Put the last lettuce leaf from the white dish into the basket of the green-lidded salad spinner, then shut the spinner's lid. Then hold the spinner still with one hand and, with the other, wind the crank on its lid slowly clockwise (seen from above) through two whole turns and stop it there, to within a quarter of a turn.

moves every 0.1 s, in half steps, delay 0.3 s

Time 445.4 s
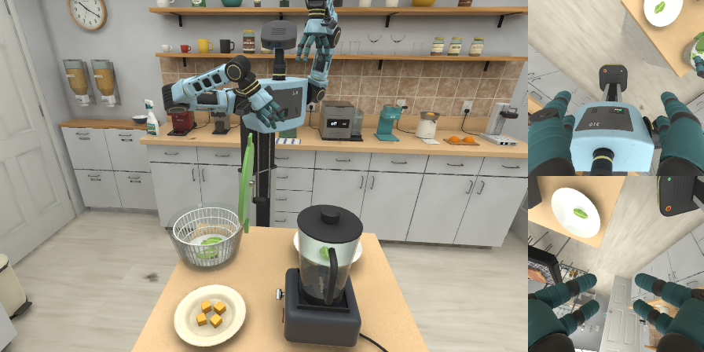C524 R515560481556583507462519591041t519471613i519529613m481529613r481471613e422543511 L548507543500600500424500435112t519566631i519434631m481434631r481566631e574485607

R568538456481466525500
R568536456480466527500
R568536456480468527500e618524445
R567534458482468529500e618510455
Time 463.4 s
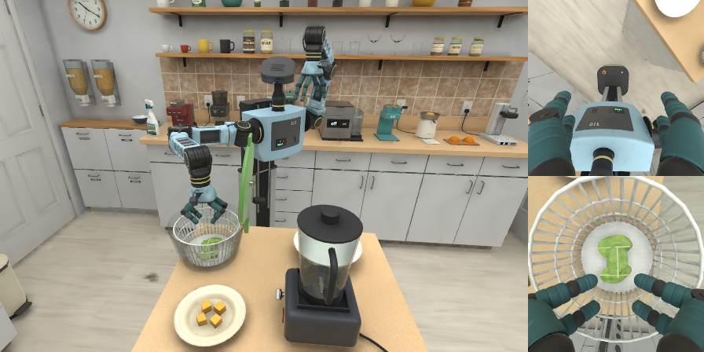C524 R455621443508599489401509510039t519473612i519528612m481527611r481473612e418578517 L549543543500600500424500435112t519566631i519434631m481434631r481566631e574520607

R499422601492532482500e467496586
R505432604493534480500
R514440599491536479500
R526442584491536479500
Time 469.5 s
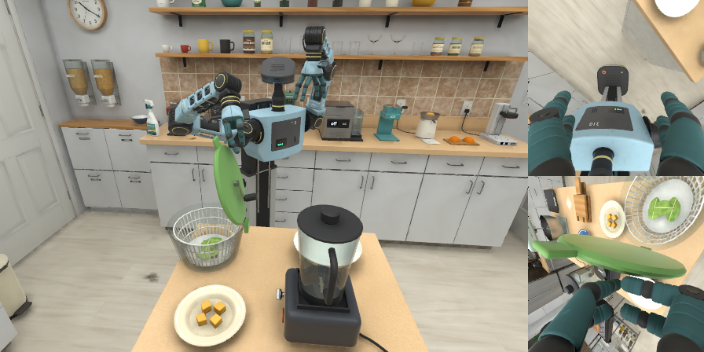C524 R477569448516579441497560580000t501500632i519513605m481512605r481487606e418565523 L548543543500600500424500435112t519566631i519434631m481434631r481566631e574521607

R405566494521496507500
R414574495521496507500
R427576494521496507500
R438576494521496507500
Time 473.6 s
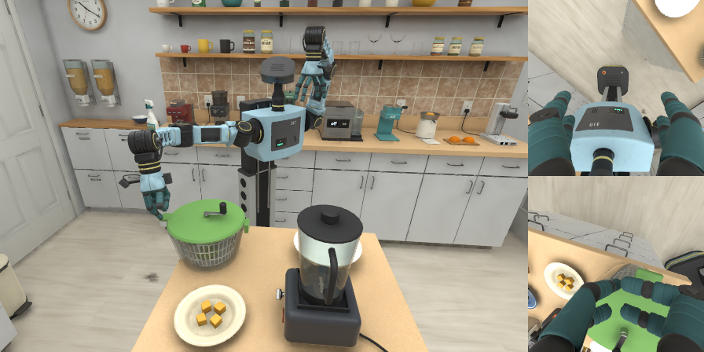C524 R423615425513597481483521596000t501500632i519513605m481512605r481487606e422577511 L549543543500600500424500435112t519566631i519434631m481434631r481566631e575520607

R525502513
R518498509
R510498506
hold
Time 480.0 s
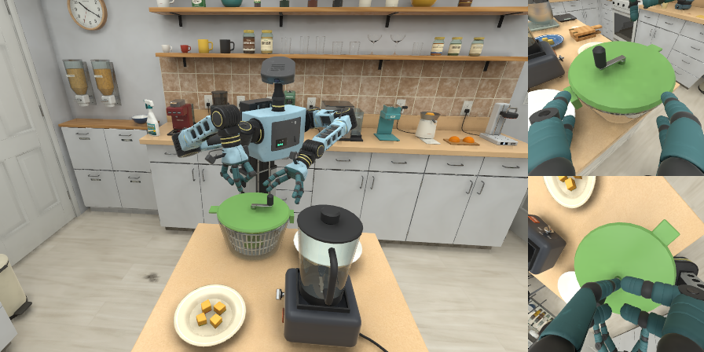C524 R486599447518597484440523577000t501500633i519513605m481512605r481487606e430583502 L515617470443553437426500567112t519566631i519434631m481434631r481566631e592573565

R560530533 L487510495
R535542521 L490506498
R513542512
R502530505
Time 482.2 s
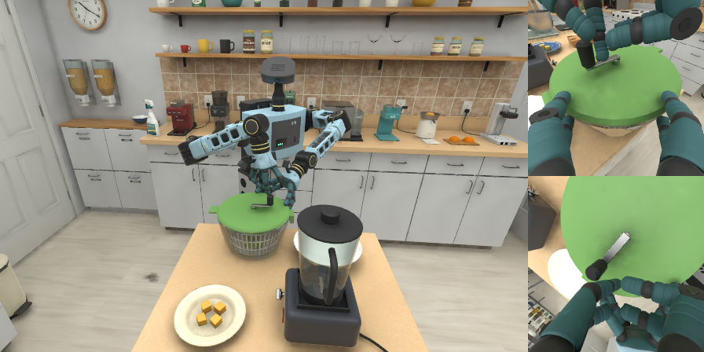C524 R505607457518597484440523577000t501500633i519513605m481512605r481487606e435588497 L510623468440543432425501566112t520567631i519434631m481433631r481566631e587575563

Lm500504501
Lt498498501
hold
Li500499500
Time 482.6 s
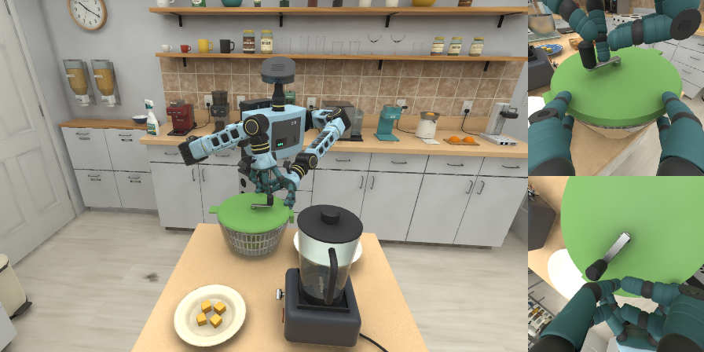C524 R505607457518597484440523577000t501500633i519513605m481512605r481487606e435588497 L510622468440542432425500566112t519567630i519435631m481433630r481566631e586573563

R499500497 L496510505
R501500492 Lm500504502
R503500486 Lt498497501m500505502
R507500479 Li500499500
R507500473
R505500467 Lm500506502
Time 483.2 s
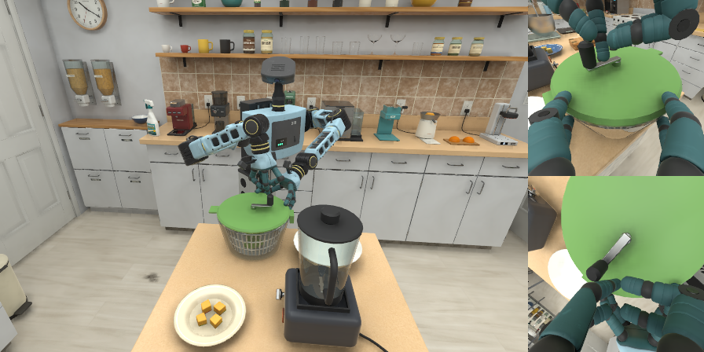C524 R505607456518597484440523577000t501500633i519513605m481512605r481487606e436588497 L510622468440541432425500566112t519567631i519434631m481433630r481566631e586574563

R503500460
R498502452
R493502449t500495502 Lm500507503
R484502450
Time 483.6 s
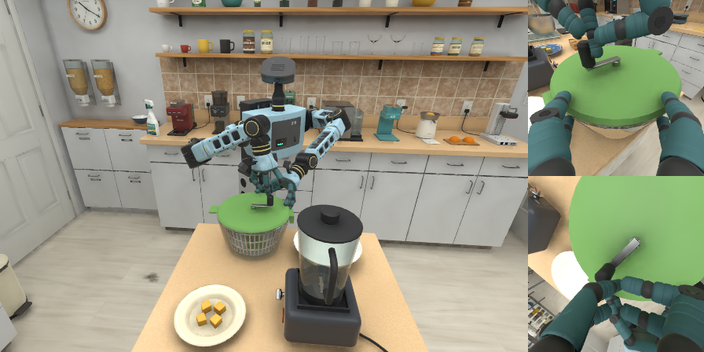C524 R506607451518597485440523577000t501504631i519513605m481512605r481487606e440590494 L510622468440541432425500566112t519566631i519434631m481432630r481566631e586574563

R476500453t500494502
R467500458t500495502 Lt497497501m500508503
R460500466t500499500 L496512505
R452500474t500501499 L496510505
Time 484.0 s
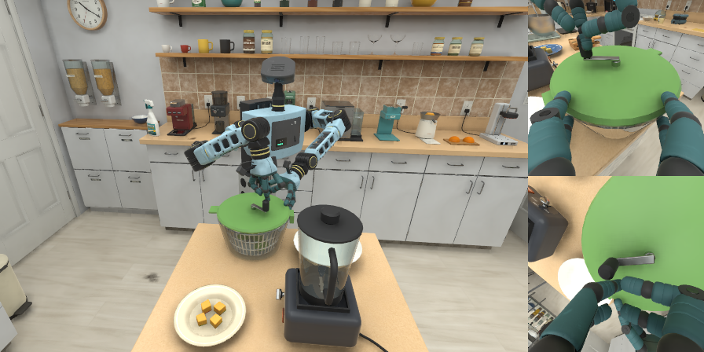C524 R505607443518597485440523577000t501501632i519513605m481512605r481487606e443591492 L510622468440541432425500566112t519566631i519434631m481433631r481566631e586574563

R449500481t500502499
R447500491 Lm500508503
R446498499t500502500
R446498510
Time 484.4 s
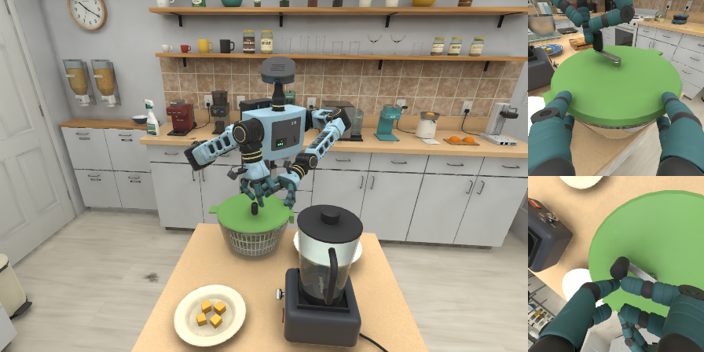C524 R497607437518597485440523576000t501499633i519513605m481512605r481487606e440590494 L510622468440541432425500566112t518567631i519434631m481433631r481566631e586574563

R449498518 Lt498496502i500498499
R453500526t500502499
R458500535 Lm500509503
R464500541t500502499
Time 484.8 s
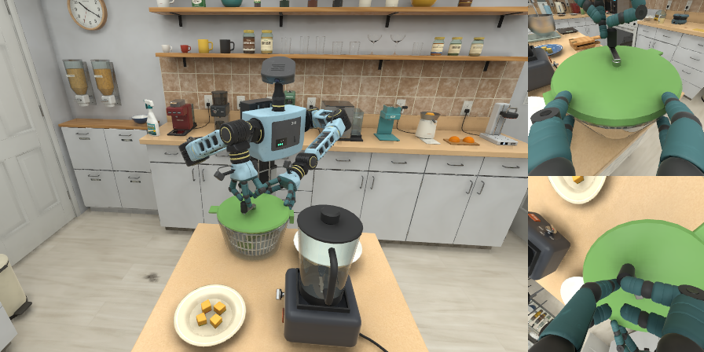C524 R488607437518597484440524576000t501499633i519513605m481512605r481487606e432586499 L510622468440541432425500566112t518567631i519435631m481433631r481566631e586574563

R471500549t500503499 Lt498495501
R481500553e465466548
R491498555
R499498554
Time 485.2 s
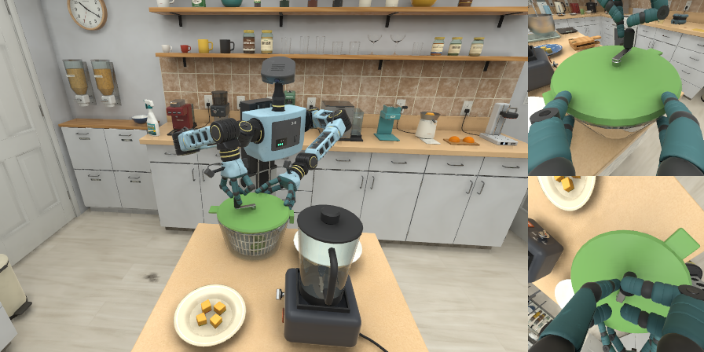C524 R481607443518597484440524576000t501500633i519513605m481512605r481487606e424578508 L510622468440541432425500566112t519567631i519434631m481433631r481566631e587574563

R508500555
R518500551 Lm500510504
R526500547 Lm500511504
R535498542
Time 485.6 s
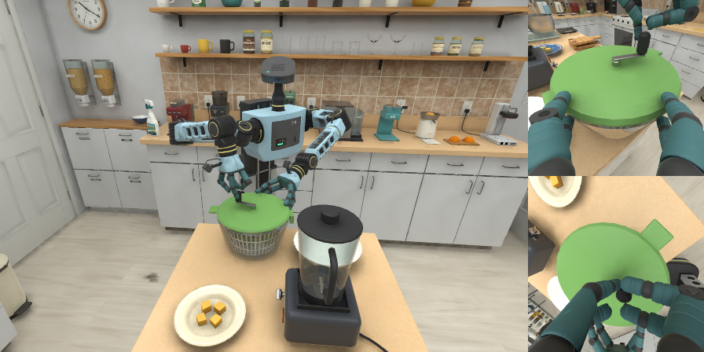C524 R480607452518597484440524577000t501501632i519513605m481512605r481487606e419574516 L510622468440541432425500566112t519566631i519434631m481433631r481566631e587574563

R541498536
R547500528t500500499 Lt497496502m500512504
R551500519
R552500511t500499500
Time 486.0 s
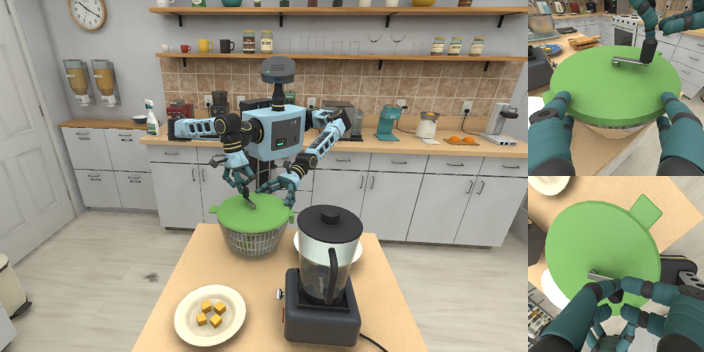C524 R484607460518597484440524577000t502502632i519513605m481512605r481487606e419573517 L510622468440541432425500566112t519566631i519433631m481433631r481566631e587574563

R551500502501500498500
R547500496 Lm500512504
R544500488
R537500483t499498501 Lm500513504
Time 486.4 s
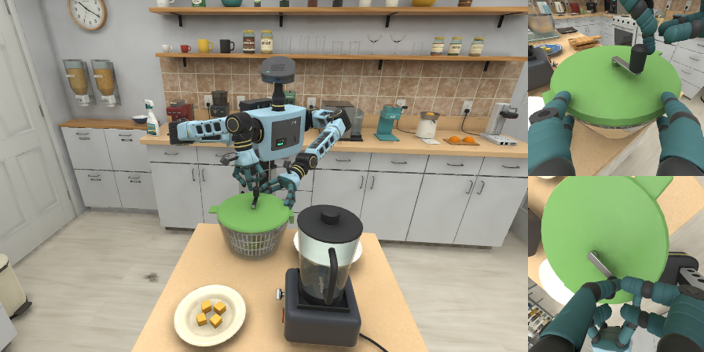C524 R493607463517597484440523577000t502502631i519513605m481512605r481487606e423577510 L510622468440541432425500566112t518566631i519434631m481433631r481566631e587574563

R532500481 Li500499500
R527500481
R523500481 Li500499500
R518500482t500499500
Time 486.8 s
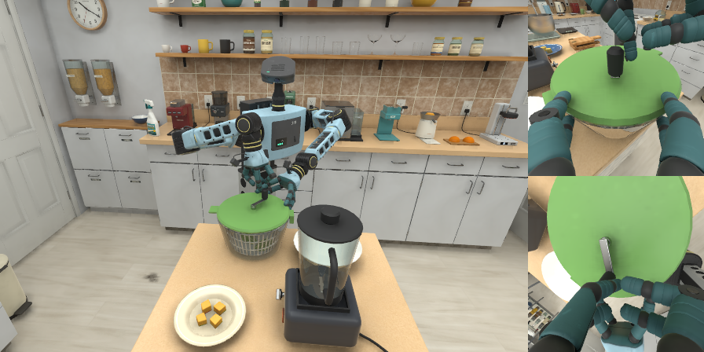C524 R500607461518597485440523577000t501502632i519513605m481512605r481487606e429583502 L510622468440541432425500566112t518566631i519434631m481433631r481566631e587574563

R514500482 Lm500512503
R511500483t500501500
R508500486 Lt498495501
R505500489
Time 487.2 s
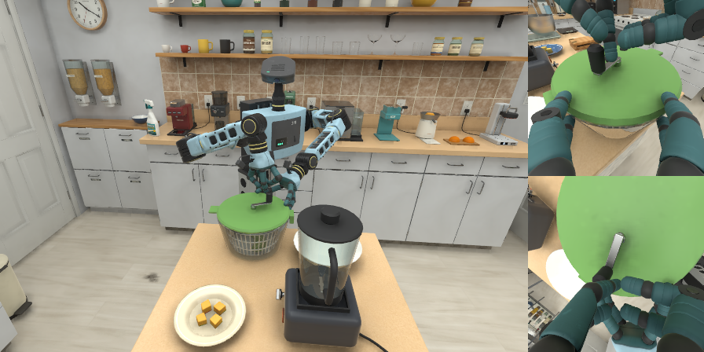C524 R504607457518597485440523577000t501500633i519513605m481512605r481487606e434587498 L510622468440541432425500566112t518566631i519434632m481434631r481566631e586574563

R503500493 Li500498499
Rt500499500
R501500498
Rt500498500 Lt498495502m500511504
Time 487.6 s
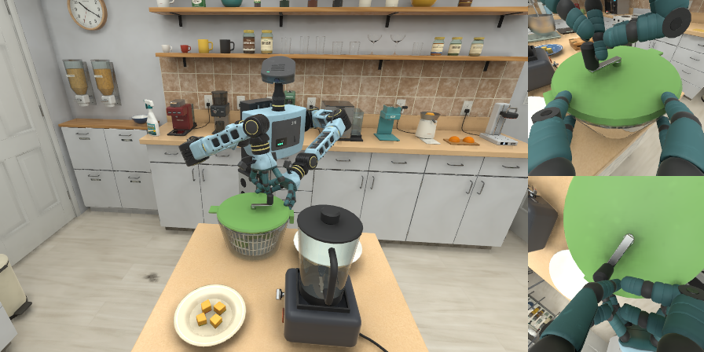C524 R506607455518597485440523577000t501501632i519513605m481512605r481487606e436588496 L510622468440541432425500566112t518566631i519435632m481435631r481566631e586573563

Li500498499
hold
Lm500511504
Lt498496502i500498499
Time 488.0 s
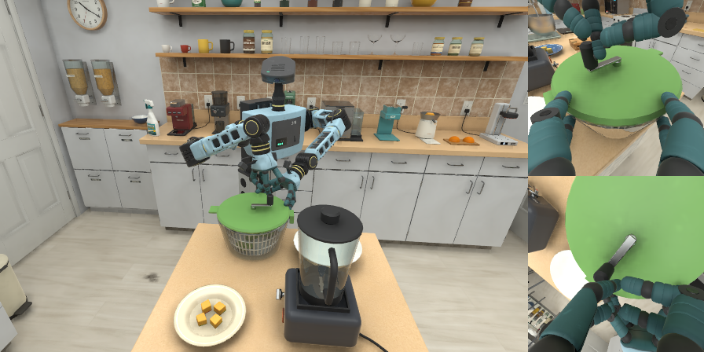C524 R506607454518597485440523577000t501501632i519513605m481512605r481487606e436588496 L510622468440541432425500566112t519566631i519434631m481434631r481566631e586574563

Lm500511504
R498502499
R499504497 Li500498499
hold
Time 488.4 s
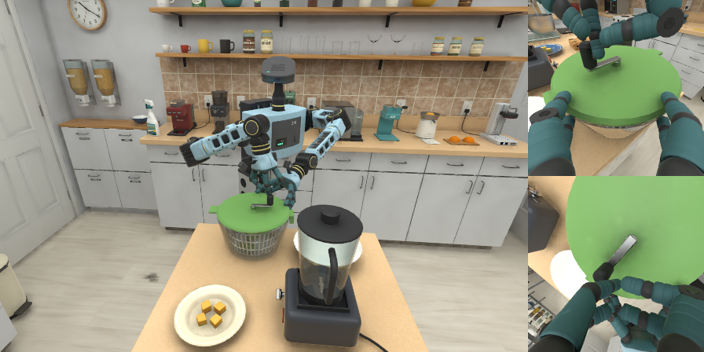C524 R506607454518597485440523577000t501500632i519513605m481512605r481487606e436588496 L510622468440541432425500566112t519566631i519434631m481434631r481566631e586574563

hold
R500500500
Lm500511503
Lt497497501
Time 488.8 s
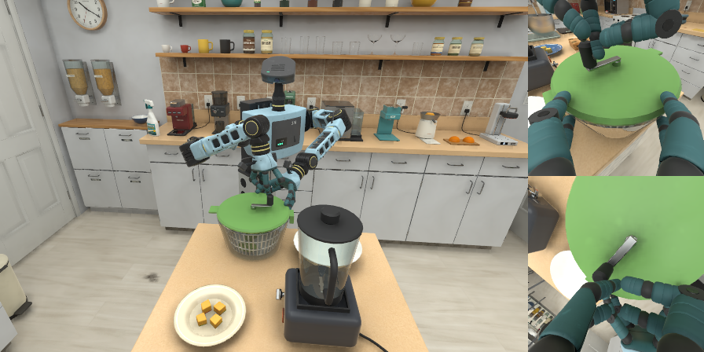C524 R506608454518597485440523577000t501500632i519513605m481512605r481487606e436588496 L510622468440541432425500566112t519565632i519434631m481434631r481566631e587574563

R500500500 Lm500510503
R501500498t500501500
R500500494
R503500488
R503500482
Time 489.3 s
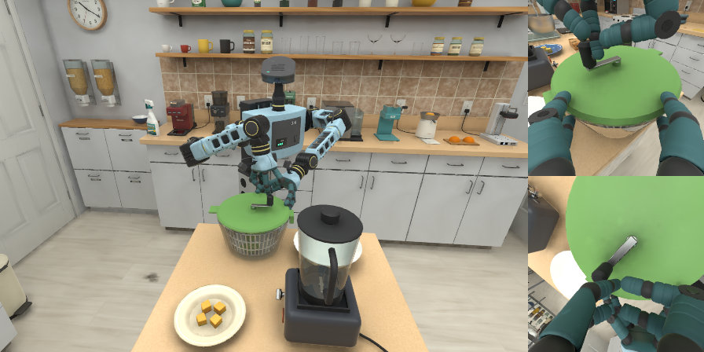C524 R506608454518597485440523577000t501500632i519513605m481512605r481487606e436588496 L510622468440541432425500566112t519566631i519434631m481434631r481566631e586574563

R504500474t500498501
R503502467t500496501 Lt497498500i500499500
R499502461
R492502456t500495502
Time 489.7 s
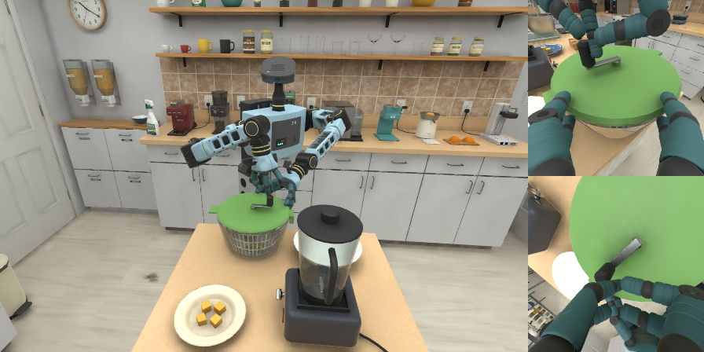C524 R506607451518597485440523577000t501504631i519513605m481512605r481487606e438589495 L510622468440541432425500566112t519565632i519434631m481434631r481566631e587574563

R485502453t500494502
R478502454t500494503 Lt498498501
R470502457t500494502
R462500465t500496501 Lt498498501m500509503
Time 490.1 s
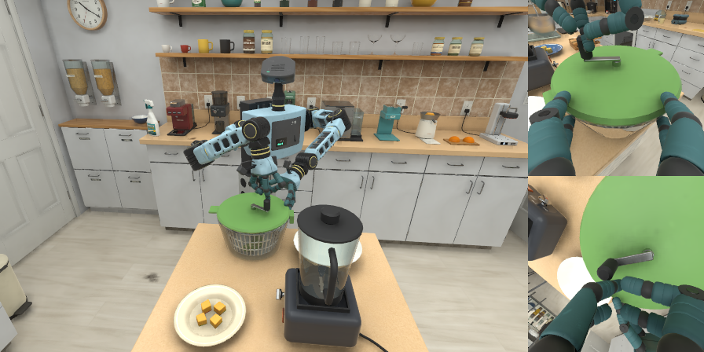C524 R505607444518597485440523577000t501503631i519513605m481512605r481487606e442591493 L510622468440541432425500566112t518566631i519434631m481434631r481566631e586574563

R456500471t500499500
R453500478t500502499
R449500488t500503499
R448498496
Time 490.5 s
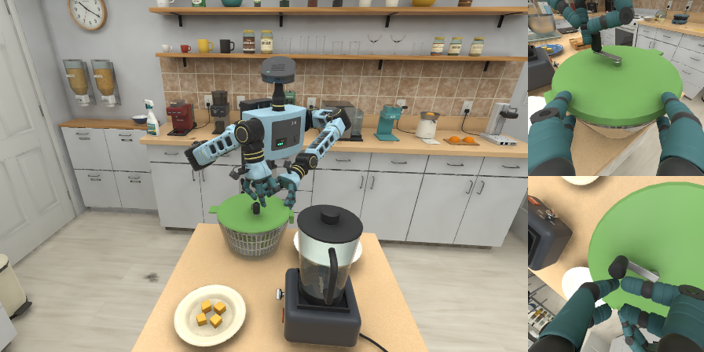C524 R499608437518597485440523577000t501497633i519513605m481512605r481487606e441590493 L511622467440541431425500566112t518567631i519434631m481435631r481566631e586573563

R446498506 Lt498497501m500508502
R446498515t500503499
R451500525t500504499 Lm500507502
R455500531
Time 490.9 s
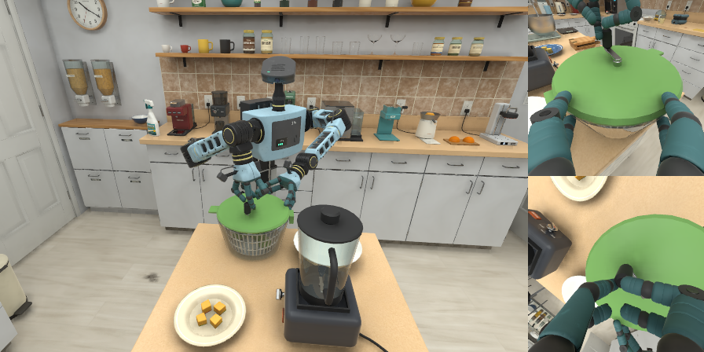C524 R490608436519597485440524577000t501497633i519513605m481512605r481487606e436588497 L511622467440541432425500566112t518567631i519434631m481435631r481566631e586574563

R460500540t500504499
R467500545t500504499
R475498550 Lt498497501m500507503
R487500553
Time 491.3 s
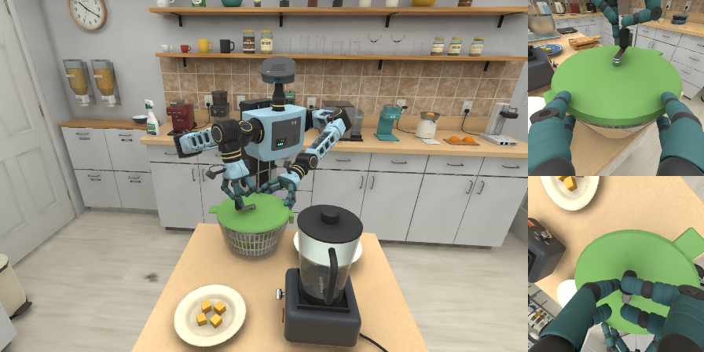C524 R482608440518597484440524577000t501500633i519513605m481512605r481487606e427581505 L510622468440541432425500566112t519566631i519434631m481435631r481566631e587574563

R495500554t500501499
R503500555 Lt498498501
R511498552
R521498550e491496516
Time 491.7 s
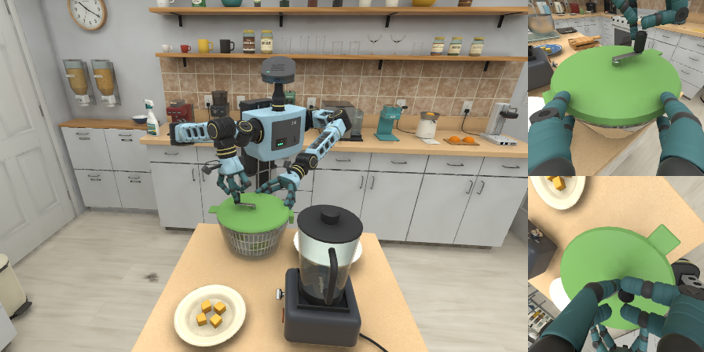C524 R479608449518597484440524577000t501502632i519513605m481512605r481487606e421574514 L510622468439541432425500566112t519565631i519433631m481434631r481566631e587574563

R529500544e496504505 Lt498499501
R535500540 Li500501500
R542500535t500501500
R548500526
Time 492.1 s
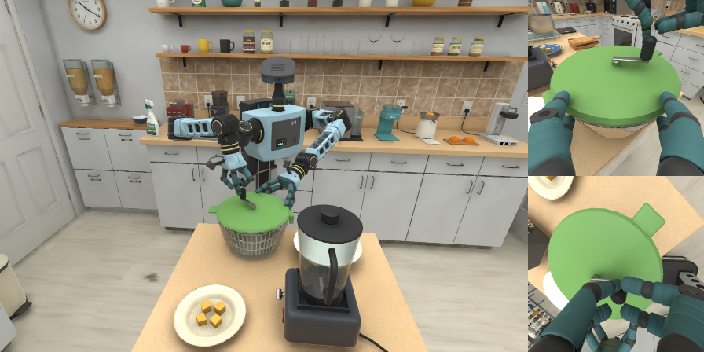C524 R482608458518597484440524577000t501501632i519513605m481512605r481487606e419572518 L510622468439541432425500566112t519565632i519433631m481434631r481566631e587575563

R551500517 Lt498499500
R552500506t500499500
R550500499 Lt498500500i500501501
R546500493t499498500 Lt498500500
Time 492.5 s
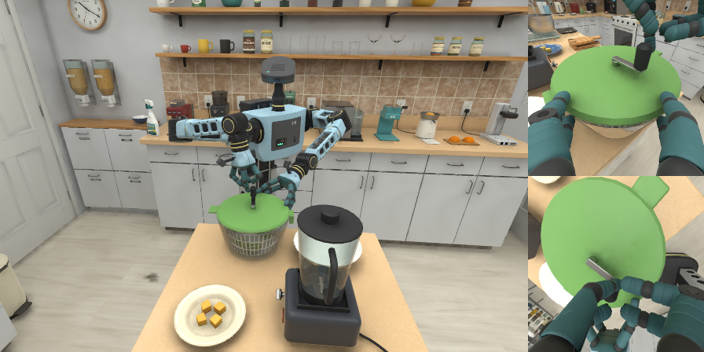C524 R490608462518597484440523577000t502502632i519513605m481512605r481487606e420574514 L510622468439541432425500566112t519565632i519433631m481434631r481566631e587575563

R542500487t499498500
R538498481 Li500501500m500508502
R531500478t499498501 Li500501500
R526500478 Lt498499500m500507502
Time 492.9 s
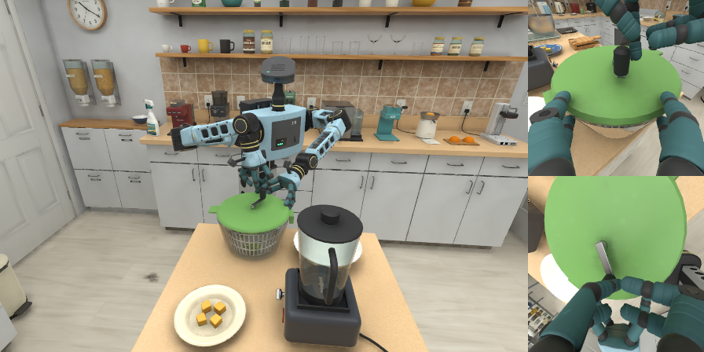C524 R499608461518597485440523577000t501501632i519513605m481512605r481487606e426580505 L510622468440541432425500566112t519566631i519434631m481434631r481566631e587574563

R522500479
R517500479 Lm500506502
R512500481
R509500484t500501499
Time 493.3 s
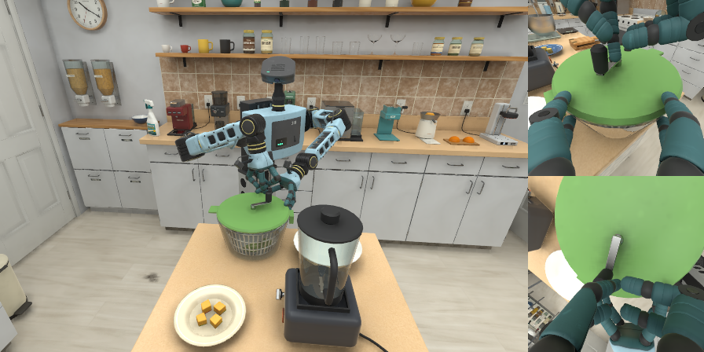C524 R504608457518597485440523577000t501500633i519513605m481512605r481487606e433586499 L511622467440541432425500566112t519567631i519434631m481435631r481566631e586574563

R506500485 Lm500505502
R505500489
R503500493
R502500496 Lt497498500m500505502
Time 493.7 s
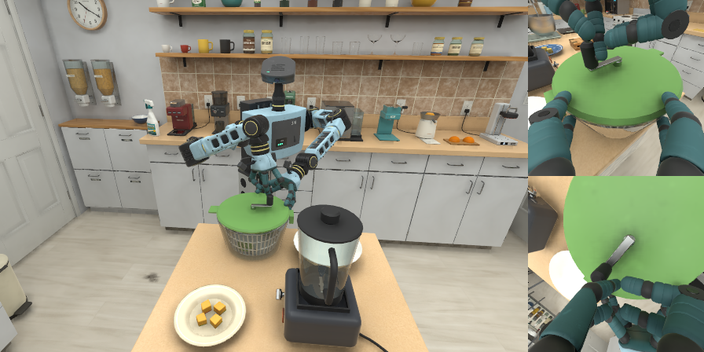C524 R506608454518597485440523577000t501500632i519513605m481512605r481487606e436589496 L510622467440541431425500566112t519567631i519434631m481435631r481566631e586574563

R501500498
Lm500505502
Lt498498501m500505502
Rt500499501
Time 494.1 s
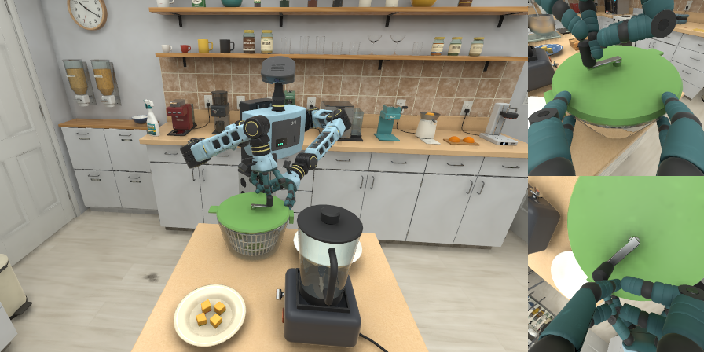C524 R506608453518597485440523577000t501501632i519513605m481512605r481487606e437589495 L510622467440541432425500566112t518566630i519434631m481434631r481566631e586574563

Lm500505502
hold
R500498504 L497506507
R501496509 L499502508t498498501i500501501
R505494515t500498500 L504498512
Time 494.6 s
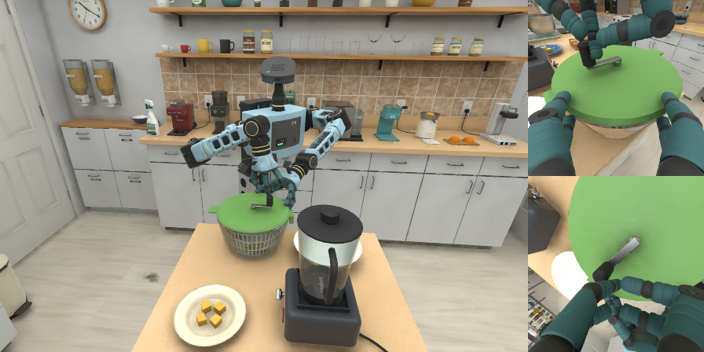C524 R506607453518597485440523577000t501501632i519513605m481512605r481487606e437589495 L510622468440541432425500566112t519566631i519434631m481434631r481566631e586574563

R514494519499500502500t500500499 L510494517t498498501m500505501
R527498520 L522488524m500504501
R539504520497500503500t500501500 L538482533m500502500
R550508521497500503500 L553476544m500497499
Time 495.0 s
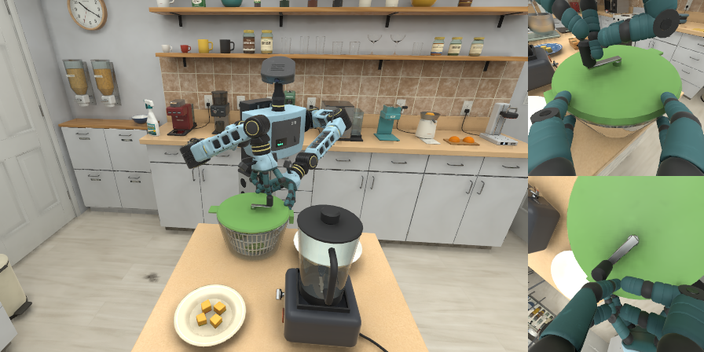C524 R507607454518597485440523577000t501500632i519513605m481512605r481487606e438589495 L511622468440542432425500566112t518565631i519434632m481436632r481566631e587572564

R558510522496500505500 L567472552t502502500i500499500m500496499
R564512524496502505500e549508475 L581468561t502502499i500499499m500496499
R567516526494502504500e546498478 L592464570
R564524524494500504500e537498483 L601462576
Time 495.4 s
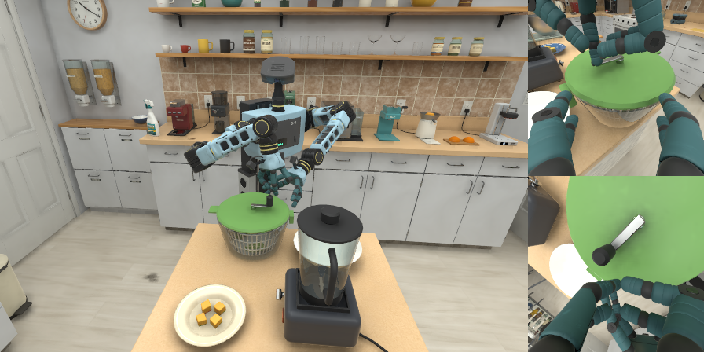C524 R514608457516597483440523576000t501501632i519513605m481512605r481487606e444593491 L520618474440542432425500566112t517565632i519434632m481437632r481566631e593563569

R553532519 L600460578
R531542513497500501500 L595464574
R510544506 L585468567
R493538501500500500500 L572472556
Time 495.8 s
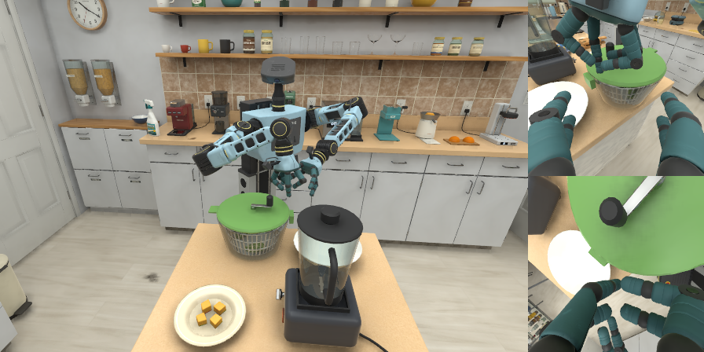C524 R526612461513597480439524576000t501501632i519513605m481512605r481487606e452593488 L537612485440542432425500566112t518566631i519434631m481435631r481566631e613565582

R484526498 L557476545
R482514497 L544482535
R483504495 L531490526
R483500495 L518494514
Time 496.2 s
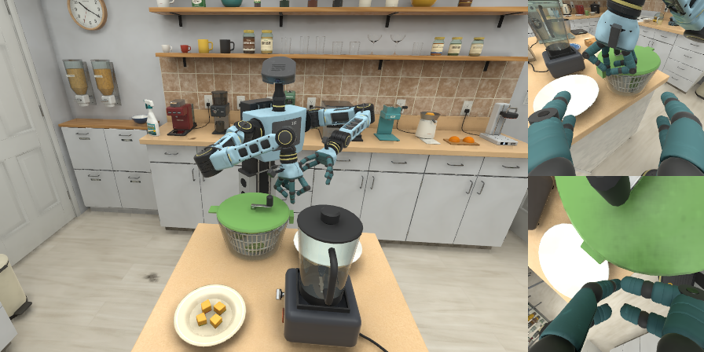C524 R526620461513597480439524576000t501501632i519513605m481512605r481487606e450594489 L552606496440542432425500566112t518566631i519434631m481434631r481566631e626573596

R480498496 L506498507
R476498495
R469498492
R463498489
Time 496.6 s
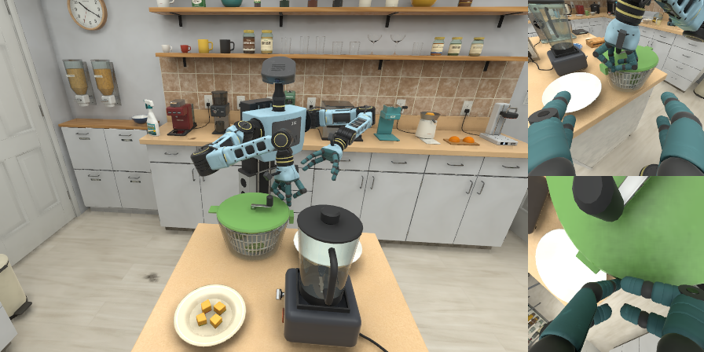C524 R523620460513597480439524576000t501500633i519513605m481512605r481487606e447594490 L555605498440542432425500566112t518566631i519434631m481434631r481566631e629575600

R458498487
R454498485
R450498486
R448498485
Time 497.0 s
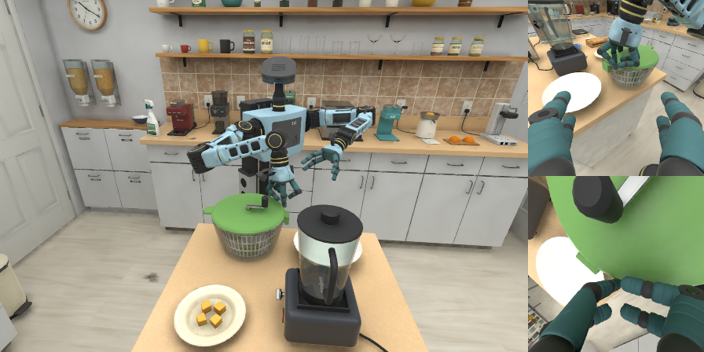C524 R518620458513597480439524576000t501500633i519513605m481512605r481487606e442592493 L555605498440542432425500567112t518566631i519434631m481434631r481566631e629576600

R446498484t501501499
R447498482
R447498482t501502499
R447498482
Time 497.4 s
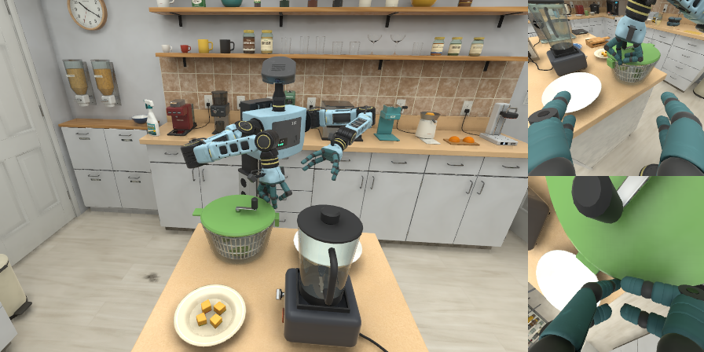C524 R509620455513597480439524576000t501500633i519513605m481512605r481487606e435588497 L555605498440542432425500567112t518566631i519434631m481434631r481566631e629576600

R446498484t500503499
R448498485
R450498486
R455498488
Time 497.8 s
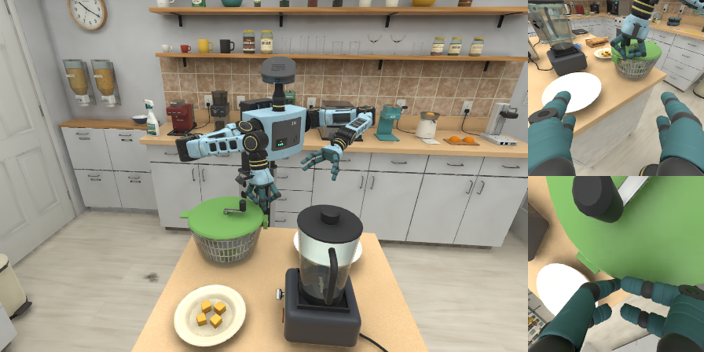C524 R500620451513597480439524576000t501501632i519513605m481512605r481487606e429584502 L555605498440542432425500567112t518566631i519434631m481434631r481566631e629576600

R461498488t500501500
R467498491
R471498492t500500501
R476498495
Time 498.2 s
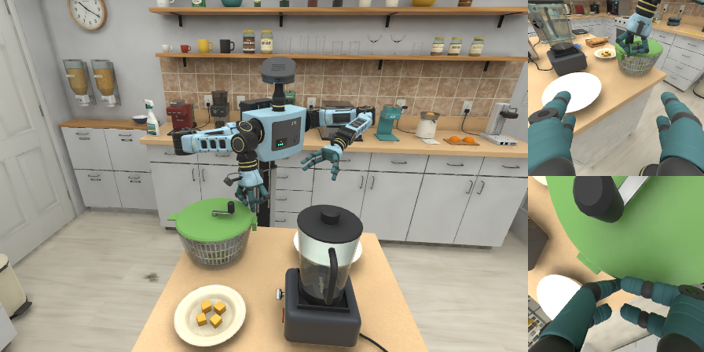C524 R492620449513597480439524576000t501502632i519513605m481512605r481487606e425581506 L555605498440542432425500567112t518566631i519434631m481434631r481566631e629576600

R482500497
Rt500499500
hold
hold
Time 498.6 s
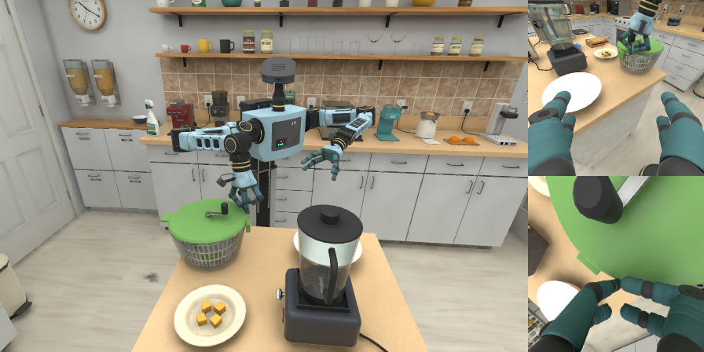C524 R488620447513597480439524576000t501500633i519513605m481512605r481487606e424579508 L555605498440542432425500567112t518566631i519434631m481434631r481566631e629576600

Rt501501499
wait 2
L497500501
Rt500502499
hold
Rt500503499 L499498502
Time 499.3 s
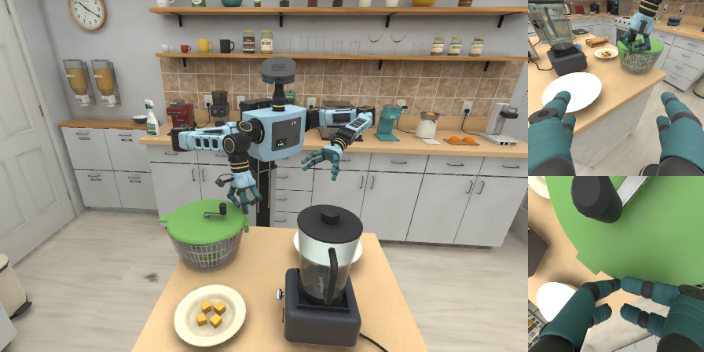C524 R487620447513597480439524576000t502500632i519513605m481512605r481487606e424579509 L555605498440542432425500567112t518566631i519434631m481434631r481566631e629576600

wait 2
R505496504t500502500
R514494508
R527488513498500499500t500501500
R542482519t500499500
R557468524495500496500
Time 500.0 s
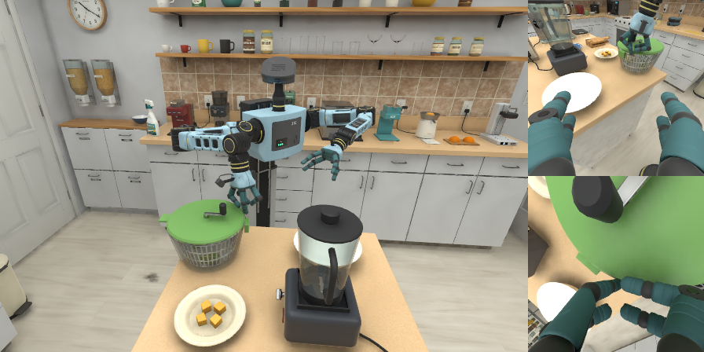C524 R488620447513597480439524576000t501501632i519513605m481512605r481487606e424579508 L555605498440542432425500567112t518566631i519434631m481434631r481566631e629576600

R567454527495500491500
R570444529495500491500t500499501
R571442532496500490500
R566446529495500491500
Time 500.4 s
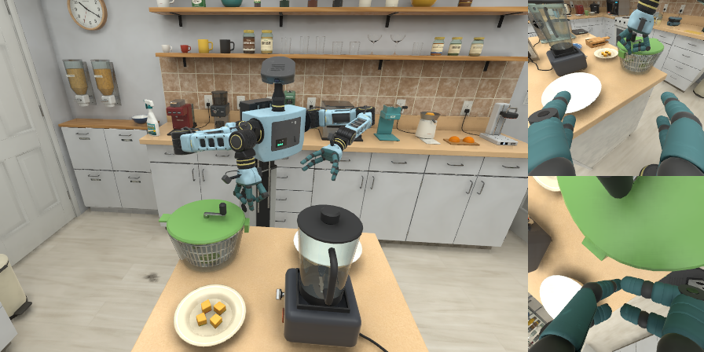C524 R495616450514597478440526576000t501501632i519513605m481512605r481487606e427582504 L555605498440542432425500566112t518566631i519434631m481434631r481566631e629576600

R559454524495498491500
R545466521496498494500
R533474516
R518484509499500497500
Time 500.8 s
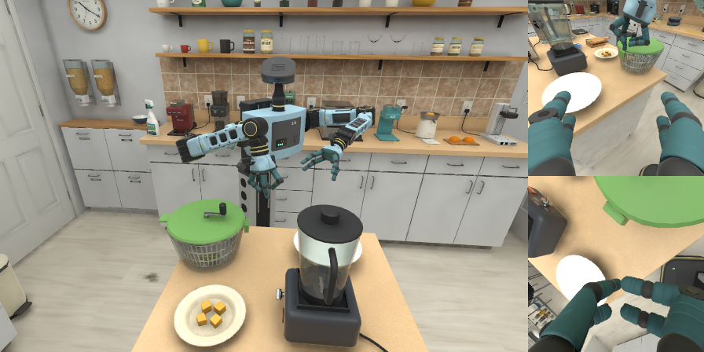C524 R507607454519595475441531575000t501500633i519513605m481512605r481487606e435587497 L555605498440542432425500566112t518566631i519434631m481434631r481566631e629576600

hold
hold
hold
hold
